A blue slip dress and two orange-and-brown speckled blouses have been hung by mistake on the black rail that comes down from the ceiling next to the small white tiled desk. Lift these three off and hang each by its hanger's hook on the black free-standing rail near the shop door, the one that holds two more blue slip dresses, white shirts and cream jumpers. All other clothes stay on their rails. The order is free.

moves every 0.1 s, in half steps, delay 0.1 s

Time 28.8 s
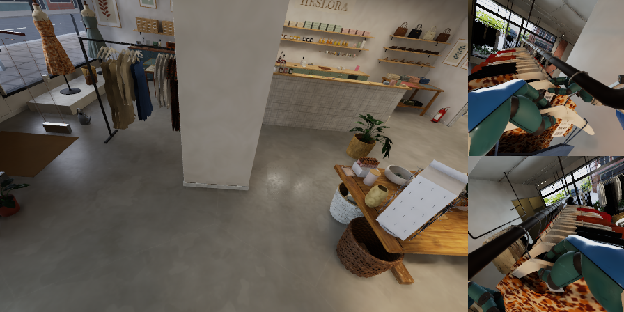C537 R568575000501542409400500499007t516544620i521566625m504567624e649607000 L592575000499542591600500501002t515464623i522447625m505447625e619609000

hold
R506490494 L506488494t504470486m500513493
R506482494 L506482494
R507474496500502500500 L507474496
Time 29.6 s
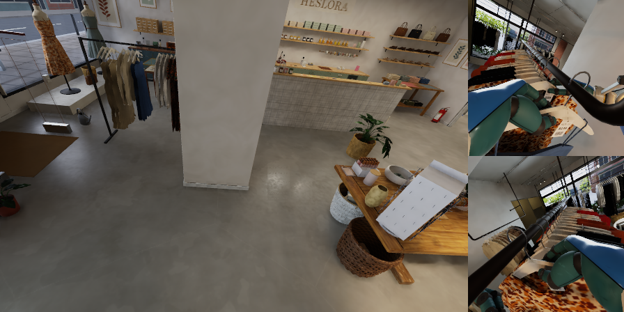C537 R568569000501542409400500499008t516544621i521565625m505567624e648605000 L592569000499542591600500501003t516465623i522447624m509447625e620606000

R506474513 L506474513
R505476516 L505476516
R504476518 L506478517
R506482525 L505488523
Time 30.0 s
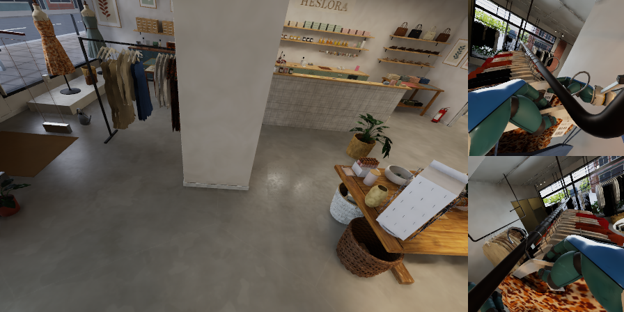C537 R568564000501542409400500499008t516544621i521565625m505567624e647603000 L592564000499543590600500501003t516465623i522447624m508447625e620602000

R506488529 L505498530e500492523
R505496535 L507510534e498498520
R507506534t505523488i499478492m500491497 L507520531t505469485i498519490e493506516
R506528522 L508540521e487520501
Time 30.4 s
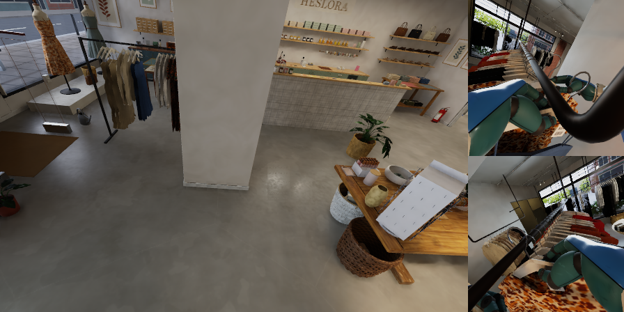C537 R568564000501542409400500499008t516544621i521565625m505567624e648604000 L592567000499543591600500501003t516465623i521447624m508447624e620601000

R508548509 L506558510e483532487
R507566500 L504572500e482540478
R506574494 L506578491e483544473
R507578489 L509572476e487546463
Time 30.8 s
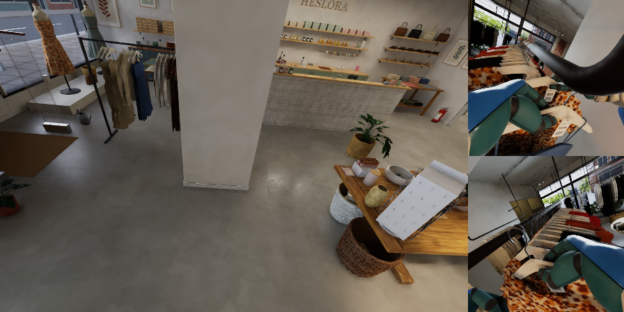C537 R568576000500542409400500500007t516543621i520565625m504566624e652609000 L592580000499542591600500501003t516465623i520447624m508447624e617606000

R508576483 L510556459m497515491e495540454
R514562461 L511534434e505534440
R518544437 L516518415e514530428
R521532419 L518508404m500513492e523528423
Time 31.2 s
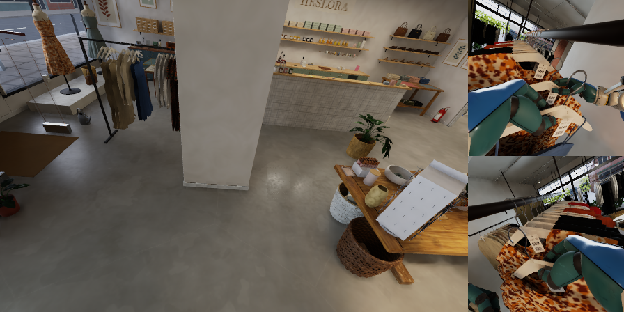C537 R569591000500542409400500499007t516543621i520565625m504566624e658615000 L593591000499542591600500501002t516465623i519447624m505448624e616614000

R521526412 L519508401e528528424
R520522422 L517508402m502510494e534530425
R515516441 L514508404m503507496e537532427
R509508469 L514510409e543532429
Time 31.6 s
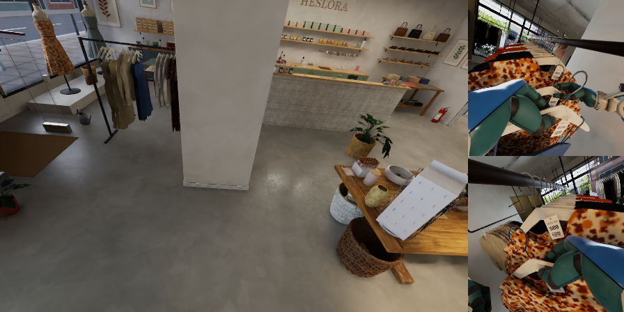C537 R572598000501542409400500499007t516543621i520565625m504566624e656614000 L596594000499542591600500501002t517464623i519446624m505449624e625622000

L515510413t504470486m500511493e550532429
L516508415
L517508417t504470486i500521490m502509495
L516506427m503506497
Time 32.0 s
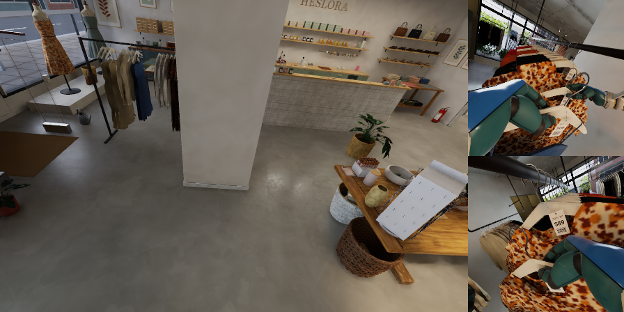C537 R572598000501542409400500499007t516543621i520565625m504566624e656614000 L598597000499542591600500501001t516464623i520446625m503450623e637629000

L514504442m502507496
R506496499 L508500467t502471486i498520490m500510493
hold
hold
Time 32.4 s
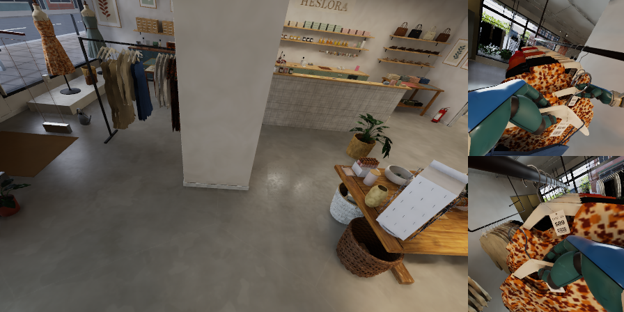C537 R573598000501543410400500499007t516543621i520565625m504566624e656614000 L599598000499542591600500501001t516463623i520446625m503450623e643632000

Li500522489m502508495
hold
hold
R508496502 L508496502
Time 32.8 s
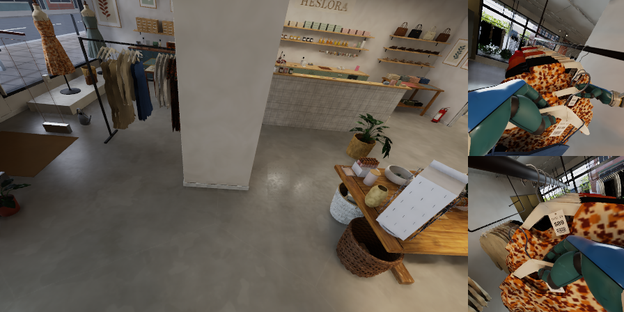C537 R572598000501542409400500499007t516543621i520565625m504566624e656614000 L599598000499542591600500501001t516463623i520446625m504449624e643632000

R508494502 L508496502
Lt503472486m501510494
hold
Rt506523488m500492497
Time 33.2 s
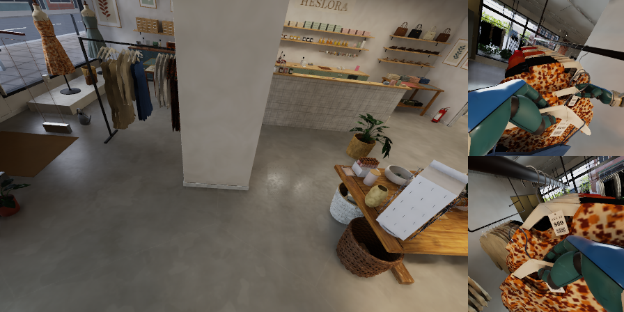C537 R572598000501542409400500499007t516543621i520565625m504566624e656614000 L599598000499542591600500501000t516463623i520446625m502450624e642632000

Lt503472487m502508495
hold
R507496500 B498500500
R507496500 B494500500
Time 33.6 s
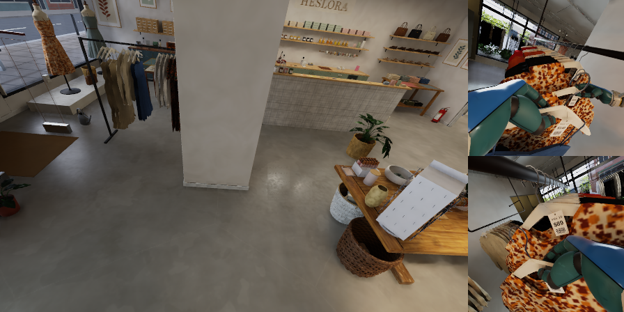C537 R572598000501542409400500499007t517543621i520565625m504566624e656614000 L599598000499542591600500501001t515463623i520446625m502450624e642632000

L509496499 B490500500
B487500500
Lt502472487m502509495 B483500500
B479500500
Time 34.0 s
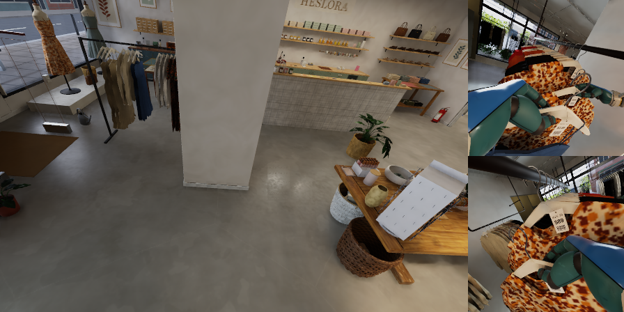C537 R578598000501542409400500499007t517543621i520565625m504566624e662614000 L604599000499542591600500501001t515463623i520446625m502450624e648632000

B476500501
B472500501
B468501500
B465501500
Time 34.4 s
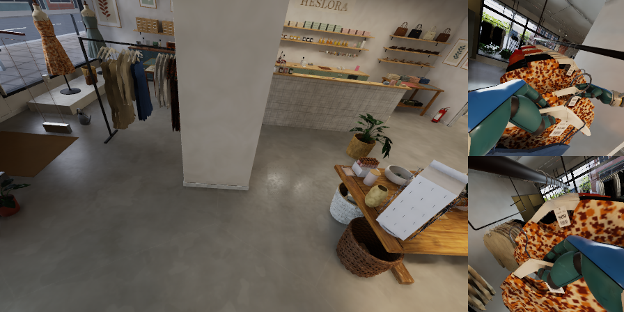C537 R590598000501542409400500499007t517543621i520565625m504566624e674614000 L616599000499542591600500501001t515463623i520446625m502449624e661632000

L511494498 B462500500
B458500500
B455500501
B452500501
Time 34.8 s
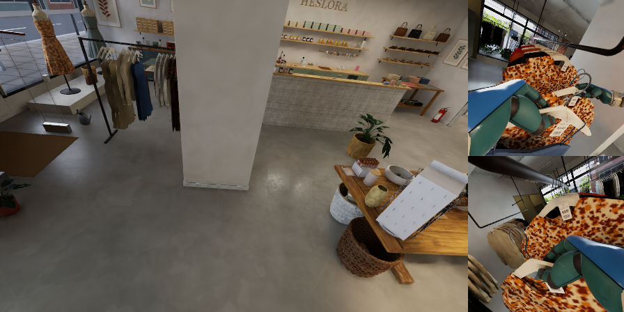C537 R605598000501542409400500499007t517543621i520565625m504566624e687614000 L632598000499542591600500501001t515463623i520446625m502449624e673632000

B450500500
B446501500
Lt501472487m503509494 B444501501
B441501501
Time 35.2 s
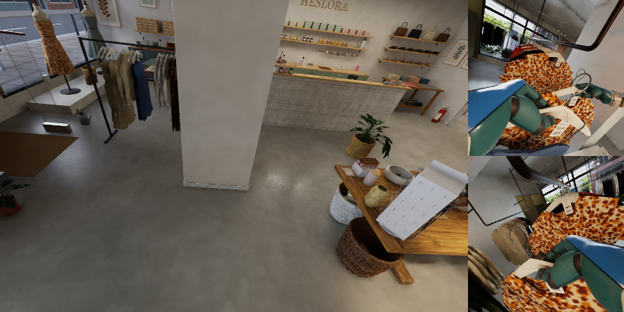C537 R631598000501542409400500499007t517543621i520565625m504566624e715614000 L658598000499542591600500501001t515463623i520446625m503449624e702632000

B439500501
Lm501512492 B436500501
B435500500
B433501500
